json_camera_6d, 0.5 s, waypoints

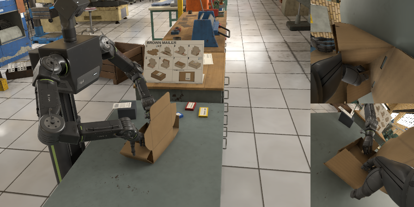R -81 213 1437, 8 89 45, 43 -44 79, 67, tips 13 1 104, 18 78 105, 4 82 105, -11 82 102, -24 83 88. L 35 179 1662, 69 71 8, 43 -50 75, 0, tips 15 -32 104, 17 -42 106, 4 -38 103, -9 -35 100, -23 -40 92. Base. Camera 900, -6 -90 -43
{"right": {"position": [-0.081, 0.213, 1.437], "rotation": [-0.898, -0.132, 0.419, 0.432, -0.442, 0.786], "gripper": 0.067, "thumb": [0.013, 0.001, 0.104], "index": [0.018, 0.078, 0.105], "middle": [0.004, 0.082, 0.105], "ring": [-0.011, 0.082, 0.102], "little": [-0.024, 0.083, 0.088]}, "left": {"position": [0.035, 0.179, 1.662], "rotation": [-0.579, 0.489, 0.652, 0.426, -0.500, 0.754], "gripper": 0.000, "thumb": [0.015, -0.032, 0.104], "index": [0.017, -0.042, 0.106], "middle": [0.004, -0.038, 0.103], "ring": [-0.009, -0.035, 0.100], "little": [-0.023, -0.040, 0.092]}, "base": [0.000, 0.000, 0.000]}

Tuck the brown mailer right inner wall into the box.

{"right": {"position": [-0.083, 0.223, 1.449], "rotation": [-0.844, -0.183, 0.505, 0.489, -0.651, 0.581], "gripper": 0.044, "thumb": [0.013, 0.011, 0.104], "index": [0.018, 0.071, 0.106], "middle": [0.004, 0.074, 0.105], "ring": [-0.011, 0.075, 0.102], "little": [-0.023, 0.076, 0.091]}, "left": {"position": [0.035, 0.182, 1.664], "rotation": [-0.573, 0.495, 0.653, 0.427, -0.499, 0.754], "gripper": 0.000, "thumb": [0.017, -0.063, 0.087], "index": [0.015, -0.020, 0.094], "middle": [0.005, -0.029, 0.097], "ring": [-0.009, -0.034, 0.099], "little": [-0.023, -0.040, 0.092]}, "base": [0.000, 0.000, 0.000]}
